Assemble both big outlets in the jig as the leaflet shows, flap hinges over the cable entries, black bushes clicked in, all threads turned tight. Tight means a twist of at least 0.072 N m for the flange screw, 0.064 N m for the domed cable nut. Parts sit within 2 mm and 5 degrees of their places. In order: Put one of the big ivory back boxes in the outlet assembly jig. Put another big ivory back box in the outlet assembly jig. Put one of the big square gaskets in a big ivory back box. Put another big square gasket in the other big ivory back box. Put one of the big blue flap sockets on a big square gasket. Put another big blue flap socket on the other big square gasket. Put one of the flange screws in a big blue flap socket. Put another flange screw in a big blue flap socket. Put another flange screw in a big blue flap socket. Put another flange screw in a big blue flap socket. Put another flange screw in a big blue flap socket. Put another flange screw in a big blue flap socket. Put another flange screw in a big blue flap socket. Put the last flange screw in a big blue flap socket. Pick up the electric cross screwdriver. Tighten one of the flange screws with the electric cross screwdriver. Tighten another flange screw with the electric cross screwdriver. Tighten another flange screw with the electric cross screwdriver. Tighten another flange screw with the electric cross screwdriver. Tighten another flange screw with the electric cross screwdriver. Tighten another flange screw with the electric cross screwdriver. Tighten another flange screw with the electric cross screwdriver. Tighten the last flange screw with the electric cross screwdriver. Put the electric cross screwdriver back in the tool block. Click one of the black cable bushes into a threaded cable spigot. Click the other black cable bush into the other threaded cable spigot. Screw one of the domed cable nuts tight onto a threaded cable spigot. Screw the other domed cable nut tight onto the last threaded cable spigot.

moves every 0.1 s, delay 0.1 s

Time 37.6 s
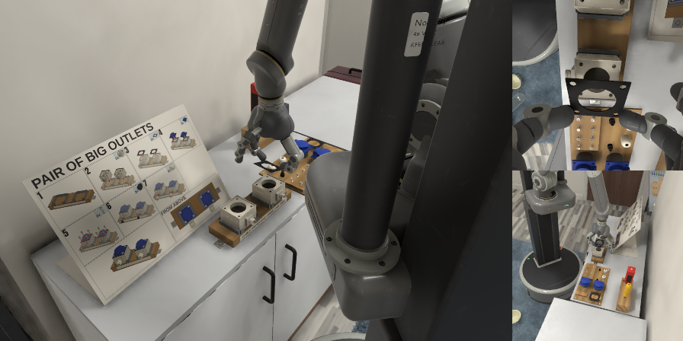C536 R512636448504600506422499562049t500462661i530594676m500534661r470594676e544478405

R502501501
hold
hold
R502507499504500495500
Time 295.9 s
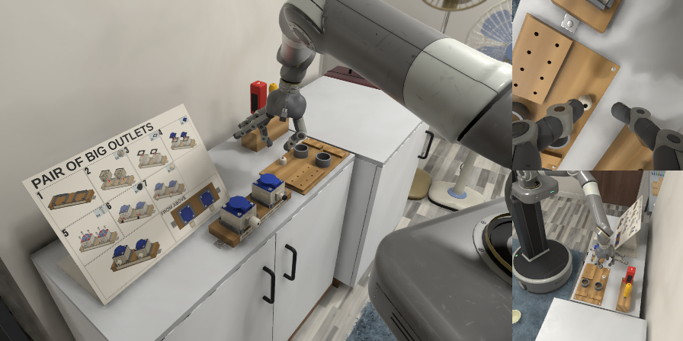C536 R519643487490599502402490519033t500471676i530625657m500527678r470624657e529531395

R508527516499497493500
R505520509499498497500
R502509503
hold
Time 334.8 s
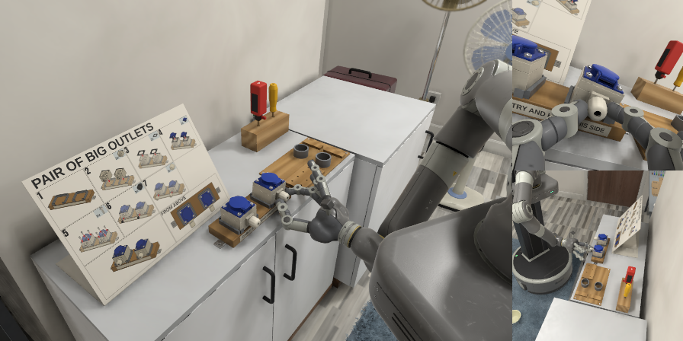C536 R522655435427499568566475571018t500477675i530610668m500519678r470611668e617573412

R498501500493501506500i500492505m500475489r500492505
Ri500492504m500476490r500492504
hold
R500501500500500500500i500496502r500496502
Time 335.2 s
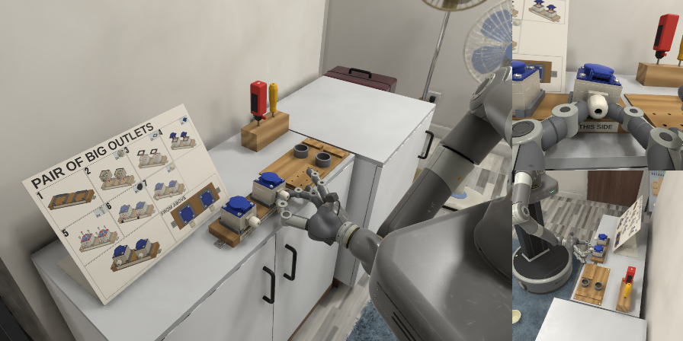C536 R522655435429500570570496571018t500478675i530600674m500519678r470601674e621575410

Ri500496502r500496501
Ri500497501m500475489r500497501
hold
R500501500500500500500
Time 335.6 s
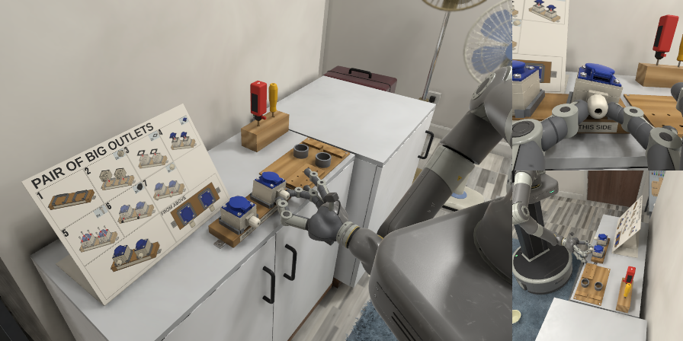C536 R522655435429500570570496571018t500478675i530595676m500519678r470595676e621575410

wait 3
Rt500512496m500476490
Rt500506498m500488496
Rt500499500m500500501
Rt500498500m500501500
Rt500497500m500502499
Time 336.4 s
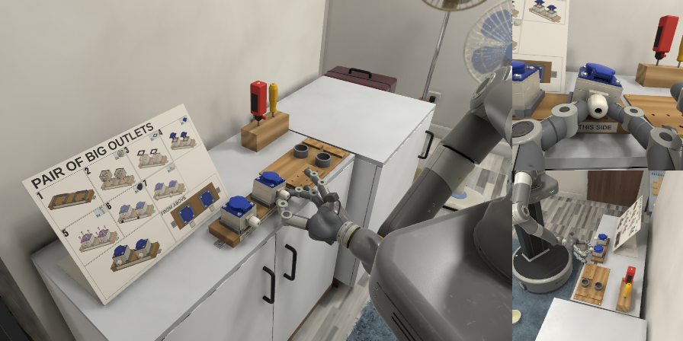C536 R522655435429500570570496571020t500477675i530594676m500520679r470595676e621575410

Rt500496500m500503499
Rt500496500m500504500
Rt500498500m500503500
Rt500501500i500506498m500503500r500505497
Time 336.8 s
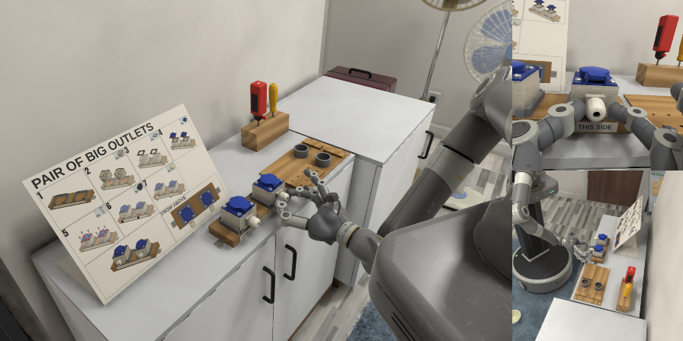C536 R522655435429500570570496571028t500473675i530594676m500524678r470595676e621575410

R504502496t500499501i500518491m500503500r500517491
R510502490499500501500t500498501i500520489r500520488
R514498486i500519487r500516490
R517493485i500513490r500512491
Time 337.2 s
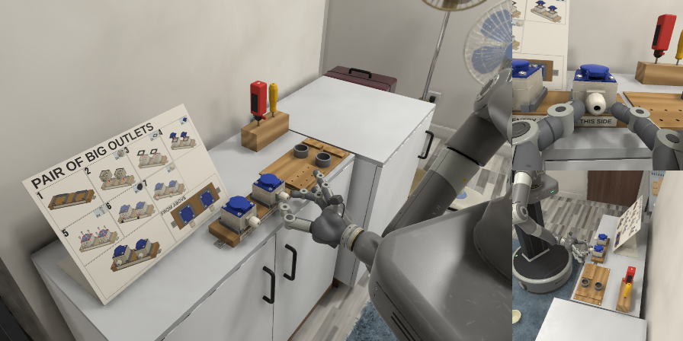C536 R525655432429500570570497571032t500472676i530613667m500527678r470611667e623575409

R516484487i500508493r500509494
R513473491i500505496r500507495
R509467494t500499500i500504496r500504496e508462501
R506465496e505460501
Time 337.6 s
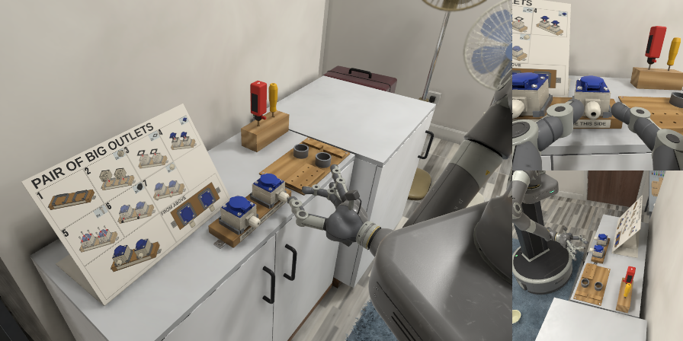C536 R532646427429500570570497571033t500471676i530622660m500527678r470623658e630568407

R503467497r500504497
R502471498r500505496
R501480499
Rr500501499
